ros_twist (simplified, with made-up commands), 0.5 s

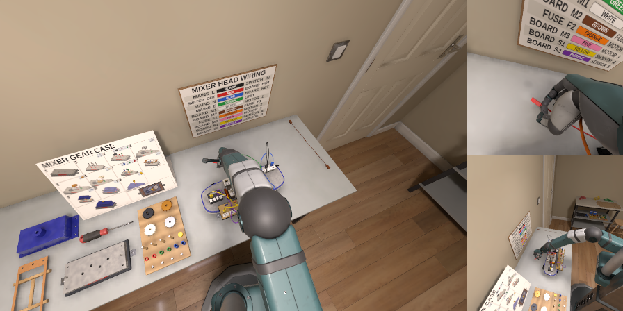R -59 696 58, -28 -5 -96, 26 96 -12, 0, tips 18 40 107, 19 52 109, 7 44 64. Base. Head 82 58. Camera -51 242 855, 7 52 -85, 99 -14 0

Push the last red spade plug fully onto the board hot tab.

twist: {linear: {x: 0.001, y: 0.032, z: 0.063}, angular: {x: 0.00, y: 0.00, z: 0.00}}
gripper: {position: 0.000}
thumb: {thumb_x: 0.000, thumb_y: 0.004, thumb_z: -0.003}
index: {index_x: 0.000, index_y: -0.004, index_z: -0.004}
middle: {middle_x: 0.000, middle_y: 0.002, middle_z: -0.001}
cmd_vel: {linear: {x: 0.000, y: 0.000}, angular: {z: 0.000}}
head: {pan: 0.00, tilt: 0.00}
